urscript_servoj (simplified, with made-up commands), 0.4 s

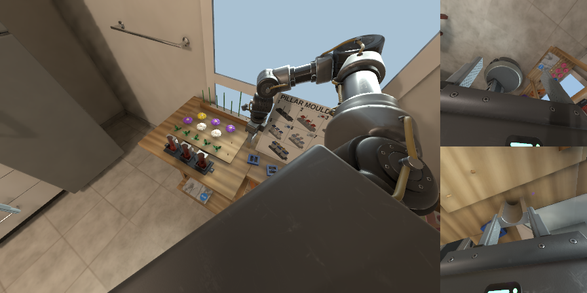R joints 99 64 -123 112 -65 -6 -62, 421 -446 73, 1 0 -100, 30 -95 0, 50. L joints 120 55 -129 106 -72 12 -1, 481 440 202, 0 0 -100, 68 -74 0, 110. Torso joints 811. Base. Head -34 54. Camera 111 -41 648, 49 -33 -81, -56 -83 0
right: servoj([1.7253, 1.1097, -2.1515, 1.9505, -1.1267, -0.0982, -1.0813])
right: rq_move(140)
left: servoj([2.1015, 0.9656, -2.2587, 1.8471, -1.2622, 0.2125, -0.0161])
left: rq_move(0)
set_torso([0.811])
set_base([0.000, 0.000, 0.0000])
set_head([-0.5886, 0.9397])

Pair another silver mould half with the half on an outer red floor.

right: servoj([1.8313, 1.0522, -2.0801, 2.0105, -1.2649, -0.0062, -0.8448])
right: rq_move(172)
left: servoj([2.0995, 0.9665, -2.2600, 1.8420, -1.2606, 0.2132, -0.0216])
set_base([0.000, 0.000, 0.0001])
